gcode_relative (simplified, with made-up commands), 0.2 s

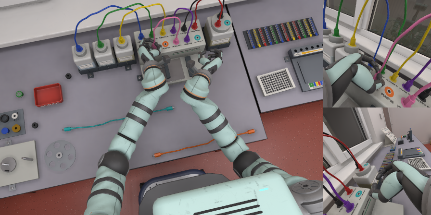R 596 -185 872, 90 1 -44, 0 -100 -3, 5, tips 15 27 90, 15 52 92, 6 36 62. L 682 -17 839, 66 -61 -44, -67 -75 3, 0, tips 16 -32 90, 18 -46 92, 6 -38 52. Base. Camera 188 71 1801, 25 -6 -97, -22 -98 0

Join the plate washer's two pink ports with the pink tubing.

T1 G91 G1 X0.0 Y0.0 Z0.0 A0.0 B0.0 C0.0 S4.7
T2 G91 G1 X-0.1 Y-0.1 Z0.3
T2 M100 (thumb) -0.9 10.5 3.5
T2 M100 (index) -0.7 -9.3 3.3
T2 M100 (middle) 0.0 0.6 5.7
